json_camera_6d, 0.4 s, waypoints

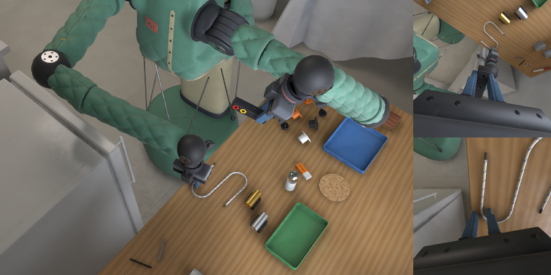R -45 147 1426, 0 54 84, 89 38 -24, 19. L 143 -60 1124, -45 36 82, -30 80 -52, 23. Camera 2092, 0 -54 -84
{"right": {"position": [-0.045, 0.147, 1.426], "rotation": [0.447, -0.752, 0.484, 0.895, 0.377, -0.240], "gripper": 0.019}, "left": {"position": [0.143, -0.060, 1.124], "rotation": [0.844, 0.476, 0.247, -0.299, 0.800, -0.519], "gripper": 0.023}}

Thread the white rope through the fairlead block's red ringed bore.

{"right": {"position": [-0.045, 0.151, 1.431], "rotation": [0.447, -0.752, 0.485, 0.894, 0.377, -0.240], "gripper": 0.019}, "left": {"position": [0.143, -0.061, 1.124], "rotation": [0.844, 0.476, 0.248, -0.299, 0.801, -0.519], "gripper": 0.000}}
